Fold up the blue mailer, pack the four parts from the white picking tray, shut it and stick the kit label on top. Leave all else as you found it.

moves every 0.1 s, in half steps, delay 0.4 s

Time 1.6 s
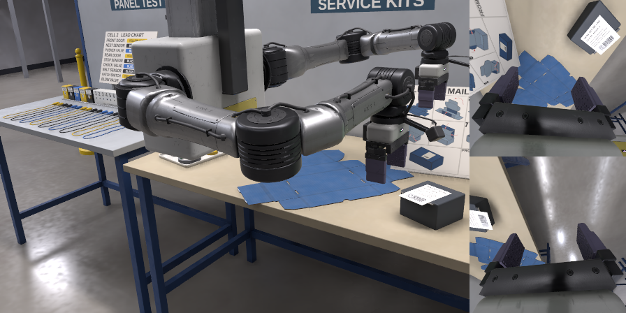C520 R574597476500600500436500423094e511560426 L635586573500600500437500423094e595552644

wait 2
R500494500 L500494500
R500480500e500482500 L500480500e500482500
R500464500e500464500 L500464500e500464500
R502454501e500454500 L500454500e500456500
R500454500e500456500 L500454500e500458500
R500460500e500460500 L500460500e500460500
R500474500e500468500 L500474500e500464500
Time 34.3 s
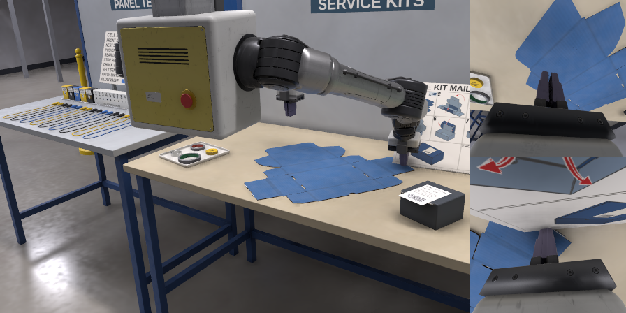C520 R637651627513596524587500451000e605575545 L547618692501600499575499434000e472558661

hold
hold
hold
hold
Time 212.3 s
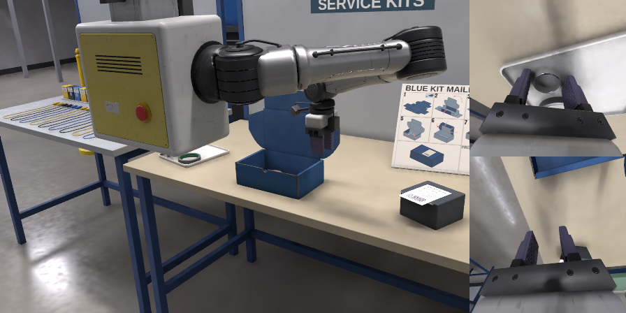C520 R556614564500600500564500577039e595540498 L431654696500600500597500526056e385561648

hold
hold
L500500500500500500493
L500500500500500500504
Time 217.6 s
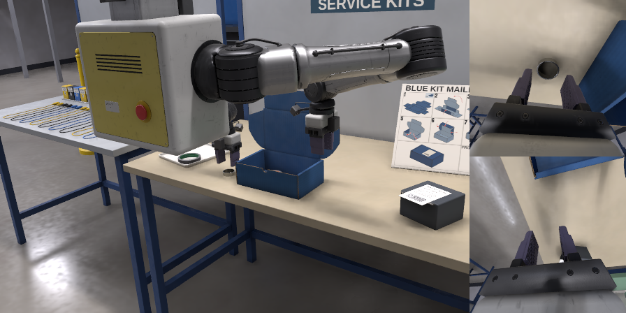C520 R556614564500600500564500577039e595539498 L485647637500600500578500437052e416560653

hold
hold
L500500500500500500483
hold
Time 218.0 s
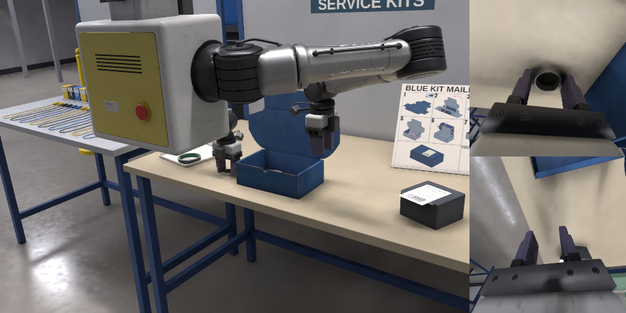C520 R556614564500600500564500577039e595539498 L485654637500600500578500437052e417565651

hold
hold
hold
hold
hold
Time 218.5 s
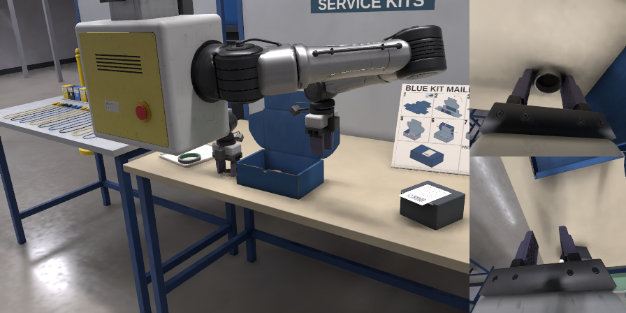C520 R556614564500600500564500577039e595539498 L485655637500600500578500437052e417565651

hold
L500476500500500500504
L502448501e494466508
L504420500
L510404493
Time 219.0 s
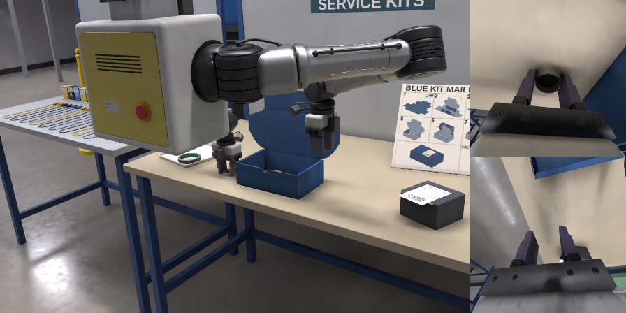C520 R556614564500600500564500577039e595539498 L485655637500600500578500437043e417565651

L531412470
L557436447
L579466428e587490493
L588490421e604504483
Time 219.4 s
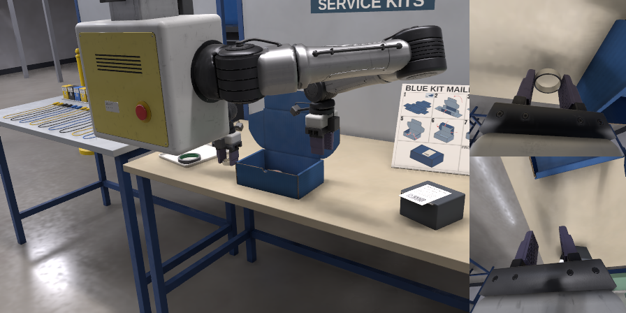C520 R556614564500600500564500577039e595539498 L486642636500600500578500437043e416559653

L587502419e606514475
L587502419e604514468
L584502421
L579502428
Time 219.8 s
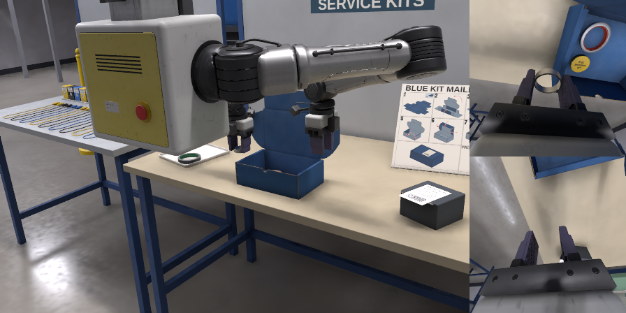C520 R556614564500600500564500577039e595539498 L499630624500600500578500437043e425553653

L560502446
L539500463
L516500483
L504500495
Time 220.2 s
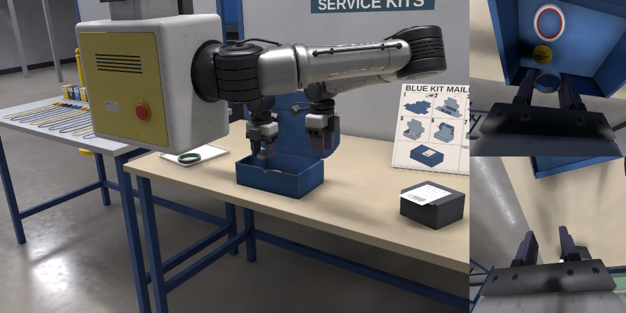C520 R556614564500600500564500577039e595539498 L517631607500600500578500437043e448556646

hold
hold
L500520500
L500544500
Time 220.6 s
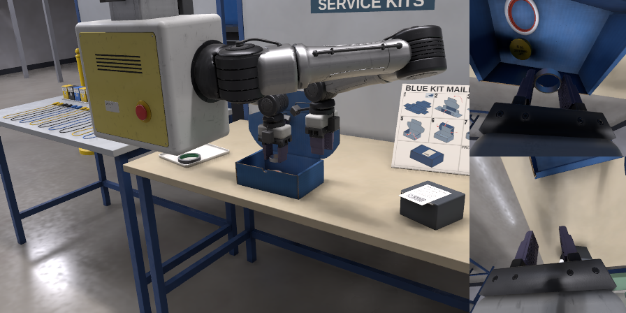C520 R556614564500600500564500577039e595539498 L525631600500600500578500437043e459559640

L500568500e506536487
L500578500e507540484
L498572499e505540485
L500556500e504532486
